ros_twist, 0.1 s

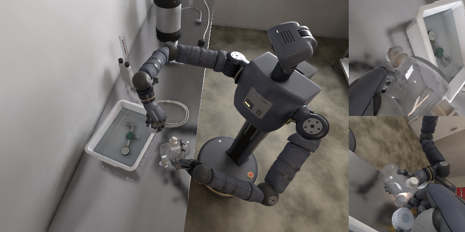R 578 -178 1183, 42 7 -90, -44 89 -14, 21, tips 14 22 124, 15 71 126, 7 45 63, -10 43 56, -22 42 50. L 521 -80 1073, -44 -88 -20, -59 11 80, 73, tips 15 -3 124, 21 -90 125, 4 -92 125, -13 -93 122, -27 -91 109. Camera 762 238 1945, -32 -45 -83, -82 57 1

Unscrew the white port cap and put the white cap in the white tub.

right_twist: {linear: {x: 0.084, y: -0.037, z: -0.067}, angular: {x: 0.48, y: 0.31, z: -1.41}}
right_gripper: {position: 0.006}
right_thumb: {thumb_x: 0.000, thumb_y: 0.000, thumb_z: 0.000}
right_index: {index_x: 0.000, index_y: 0.000, index_z: 0.000}
right_middle: {middle_x: 0.000, middle_y: 0.000, middle_z: 0.000}
right_ring: {ring_x: 0.000, ring_y: 0.000, ring_z: 0.000}
right_little: {little_x: 0.000, little_y: 0.000, little_z: 0.000}
left_twist: {linear: {x: 0.054, y: 0.032, z: 0.006}, angular: {x: -0.40, y: -1.16, z: -0.60}}
left_gripper: {position: 0.058}
left_thumb: {thumb_x: 0.000, thumb_y: 0.000, thumb_z: 0.000}
left_index: {index_x: 0.000, index_y: 0.000, index_z: 0.000}
left_middle: {middle_x: 0.000, middle_y: 0.000, middle_z: 0.000}
left_ring: {ring_x: 0.000, ring_y: 0.000, ring_z: 0.000}
left_little: {little_x: 0.000, little_y: 0.000, little_z: 0.000}
